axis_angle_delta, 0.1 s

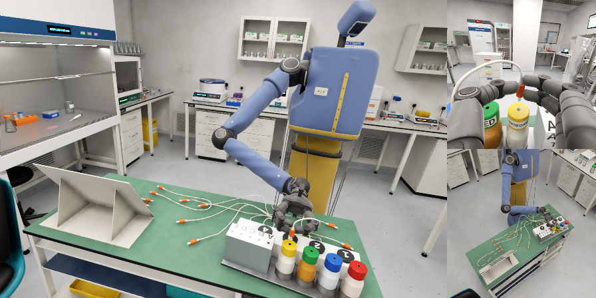R 907 -55 204, 100 1 -6, 1 -100 0, 5, tips 0 -16 160, 15 10 160, -15 13 161. Base. Camera 1560 -61 718, -86 -32 -38, -37 93 6

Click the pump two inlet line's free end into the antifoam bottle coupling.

position: -0.2 0.1 -1.0; rotation: 0.79 0.59 -0.18 2.1; gripper: 0.0; thumb: 0.0 1.7 -1.1; index: 0.0 -1.3 -0.8; middle: 0.0 -1.6 -0.9
base: 0.0 0.0 0.0
